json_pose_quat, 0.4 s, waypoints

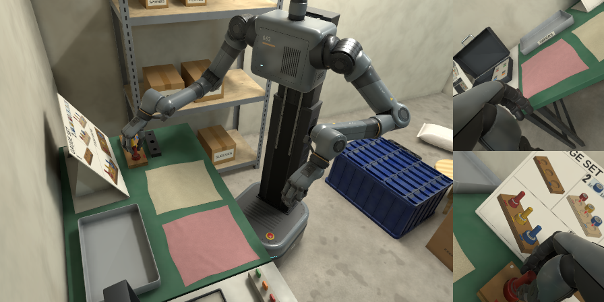R 597 -354 68, 7 1 -100, 98 -19 6, 14, tips 16 32 124, 25 63 125, 6 61 125, -14 43 56. L 449 310 130, 1 0 -100, -98 21 -1, 56, tips 17 -11 124, 27 -82 125, 6 -83 125, -13 -40 67. Base. Camera 1216 589 915, -63 -47 -62, -63 77 5
{"right": {"position": [0.597, -0.354, 0.068], "rotation": [0.018, 0.772, 0.635, 0.027], "gripper": 0.014, "thumb": [0.016, 0.032, 0.124], "index": [0.025, 0.063, 0.125], "middle": [0.006, 0.061, 0.125], "ring": [-0.014, 0.043, 0.056]}, "left": {"position": [0.449, 0.310, 0.130], "rotation": [0.004, -0.629, 0.777, -0.001], "gripper": 0.056, "thumb": [0.017, -0.011, 0.124], "index": [0.027, -0.082, 0.125], "middle": [0.006, -0.083, 0.125], "ring": [-0.013, -0.040, 0.067]}, "base": [0.000, 0.000, 0.000]}

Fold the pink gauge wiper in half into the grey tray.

{"right": {"position": [0.590, -0.338, 0.106], "rotation": [0.023, 0.774, 0.632, 0.022], "gripper": 0.025, "thumb": [0.017, 0.024, 0.124], "index": [0.025, 0.069, 0.125], "middle": [0.006, 0.068, 0.125], "ring": [-0.014, 0.042, 0.061]}, "left": {"thumb": [0.017, -0.010, 0.124], "index": [0.027, -0.083, 0.125]}}
